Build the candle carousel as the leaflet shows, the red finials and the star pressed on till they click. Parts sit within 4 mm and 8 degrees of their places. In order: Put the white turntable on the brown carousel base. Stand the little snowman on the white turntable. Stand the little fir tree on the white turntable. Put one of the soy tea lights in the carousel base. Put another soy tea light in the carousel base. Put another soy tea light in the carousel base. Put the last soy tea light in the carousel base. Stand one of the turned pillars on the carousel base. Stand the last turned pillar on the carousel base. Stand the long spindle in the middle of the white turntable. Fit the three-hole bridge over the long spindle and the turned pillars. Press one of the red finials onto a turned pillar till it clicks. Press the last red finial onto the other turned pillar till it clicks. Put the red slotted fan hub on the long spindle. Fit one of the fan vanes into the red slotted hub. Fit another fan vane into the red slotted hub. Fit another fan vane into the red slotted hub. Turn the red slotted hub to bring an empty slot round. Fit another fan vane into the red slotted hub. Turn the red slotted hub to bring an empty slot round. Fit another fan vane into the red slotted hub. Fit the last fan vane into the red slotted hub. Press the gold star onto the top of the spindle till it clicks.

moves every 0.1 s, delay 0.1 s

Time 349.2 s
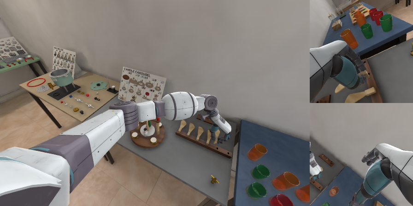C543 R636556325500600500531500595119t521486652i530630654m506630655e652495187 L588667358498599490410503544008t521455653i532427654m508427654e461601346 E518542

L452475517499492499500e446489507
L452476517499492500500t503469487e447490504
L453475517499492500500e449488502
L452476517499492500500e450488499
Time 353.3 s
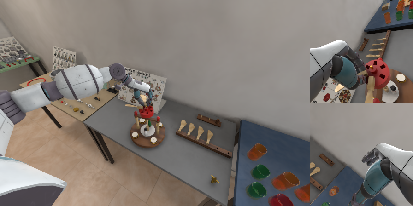C543 R636556326500600500531500595119t521486652i530630654m506630655e653495188 L483630397510599493403509479009t520456653i532427654m508427654e365574327 E518542

Lt500501500i500499500m500499500
Li500499500
Lt500503500i500497499m500498499
hold
Lt500504500i500499500
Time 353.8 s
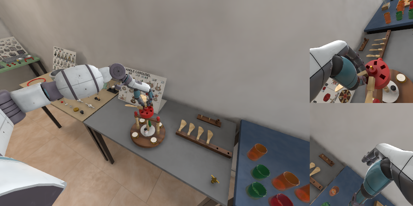C543 R636556326500600500531500595119t521486652i530630654m506630655e653495188 L483630397510599493403509479012t520457652i533424654m508424654e365574327 E518542

Li500501500m499500500
Li500502500m500501500
Lt501503501
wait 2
L500495500
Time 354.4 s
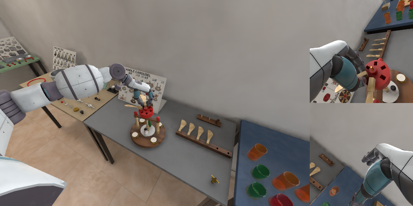C543 R636556326500600500531500595119t521487652i530630654m506630655e653495188 L483631397510599493403509479015t520460652i533424654m508424653e365574327 E518542

L501487499t501505501i500498501m500498501
L508479498500501500500i501497501m501497501
L516477494500503500500t501502501m501497501
L531485490500507500500i501498500e517499516
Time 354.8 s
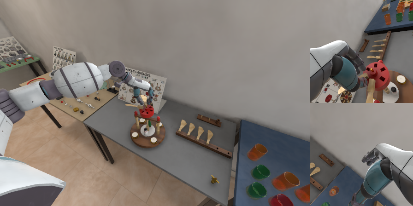C543 R636556326500600500531500595119t521487652i530630654m506630655e653495188 L484626397510599493403509479021t521464653i533423654m508423654e365573327 E518542

L542496487500509501500t500499500
L549508485499510501500i500499500m500499500
L549514485499510501500
L548520484500510501500
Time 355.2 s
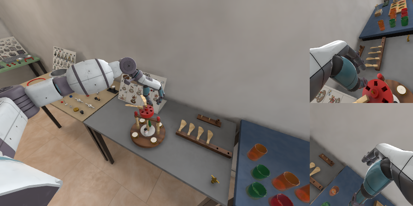C543 R636556326500600500531500595119t521486652i530630654m506630655e653495188 L497622392509599492401508489022t521464654i534421654m509421654e375575335 E518542

L547522485500510501500e537514518
L546523484500509501500e538514517
L546523485500509500500e539515515
L546526485500510500500e541517513
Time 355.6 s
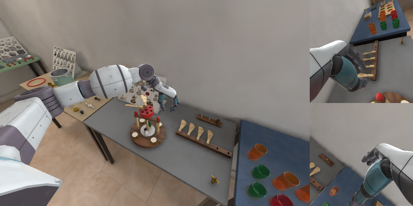C543 R636556326500600500531500595119t521486652i530630654m506630655e652495188 L517631385506599490400506503022t521463653i534421654m509420654e391582343 E518542

L546524485500510501500e542516512
L546523485500509501500e544515511
L546525484500509501500e545515509
L546525485501509500500e546514507
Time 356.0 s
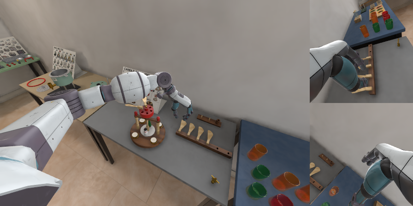C543 R636556325500600500531500595119t521486652i530630654m506630655e652495188 L536641379503599489402505518022t521463653i534421654m509420654e410588348 E518542

L545525485501509500500e547513504
L545525485500509501500e548513502
L545525485500509501500e550512501
L545527484501509500500e550512499
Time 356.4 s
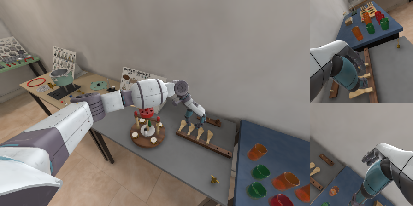C543 R636556326500600500531500595119t521486652i530630654m506630655e652495188 L558653372500599488405504532022t521463653i534421654m509420654e430594350 E518542

L545526485501509500500
L543525486501509500500
L538527487501508501500
L526524490501505501500
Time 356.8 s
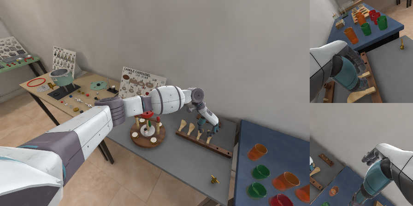C543 R636556326500600500531500595119t521486652i530630654m506630655e652494188 L576664365498599488411503545022t521463653i534421654m509420654e452599349 E518542

L515517495501503500500
L505508499
hold
L499500500
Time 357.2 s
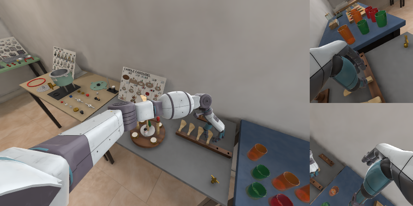C543 R636556325500600500531500595119t521486652i530630654m506630655e652495188 L584671362496599489413502550023t521463653i534421654m509420654e463602346 E518542

hold
hold
hold
L500505501
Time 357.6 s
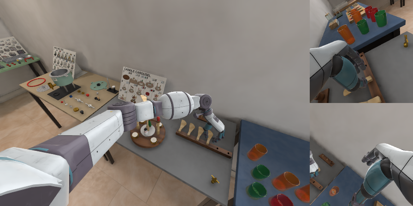C543 R636556326500600500531500595119t521486652i530630654m506630655e653495188 L584672362497599489413502550023t521463653i534421654m509420654e462602346 E518542

L499511501
L499518500499500500500
L500521500e505506496
L501519500
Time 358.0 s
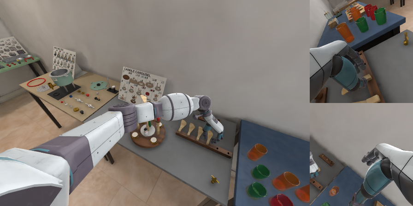C543 R636556326500600500531500595119t521487652i530630654m506630655e653495188 L584675363497599489413502550023t521463653i534421654m509420654e463604345 E518542

L501513500
L500507500
hold
hold
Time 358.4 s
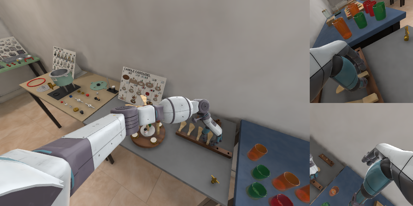C543 R636556325500600500531500595119t521486652i530630654m506630655e652495187 L584681362497599489413503550023t521463653i534421654m509420654e465606343 E518542

Lt500498500i500501500m500502500
L500500500t500495500i500504500m500505500
Li500505500
Lt500495500i500505500m500505500
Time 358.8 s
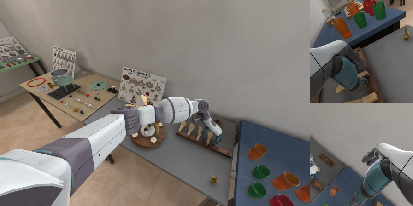C543 R636556325500600500531500595119t521486652i530630654m506630655e653495188 L584682363497599489413503550019t521462653i534422655m509422654e465606343 E518542

Lt500495500i500505500m500505500
Lt500500499i500501500m501500500
Lt501488496i499505498m500504497
Lt503476491i498510496m499510495
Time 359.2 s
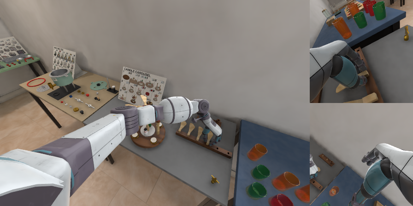C543 R636556325500600500531500595119t521486652i530630654m506630655e653495188 L584682363497599489413503550012t521459654i534427655m509427655e465606343 E518542

L500499500t504468487i497514494m498514493
L500492500i498514494m499514493
L500485500i498515494m499514493
L500480500
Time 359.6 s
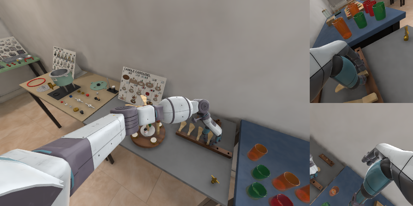C543 R636556325500600500531500595119t521486652i530630654m506630655e652495187 L584681362496599489413503550008t521455652i533427654m509427654e464605343 E518542

L500482499
L500489500
hold
hold
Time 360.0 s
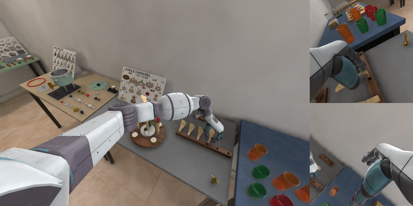C543 R636556325500600500531500595119t521486652i530630654m506630655e653495188 L584674362497599489413503550008t521455652i534427654m509427654e463603345 E518542

hold
L495494502
L488487504500501500500
L475478509500502500500e475489510
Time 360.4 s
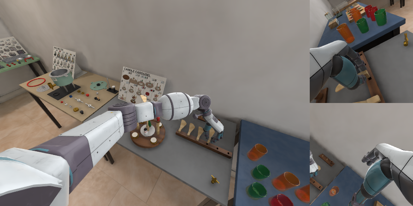C543 R636556325500600500531500595119t521486652i530630654m506630655e652495187 L583673363496599489413503550008t521455652i534427654m509427654e462603345 E518542

L464473512500504499500e466486511
L456471515500504499500e460486510
L453471516500504499500e460487507
L453472516499504500500e462487506
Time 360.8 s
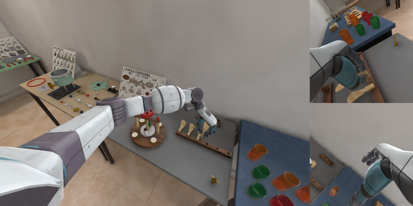C543 R636556325500600500531500595119t521486652i530630654m506630655e652495187 L570662367497599490416503554008t521455652i534427654m509427654e449597349 E518542

L453471516499505500500e464485505
L454471516499505500500e465485504
L453471516499504500500e465485502
L453472516499504500500e467485501
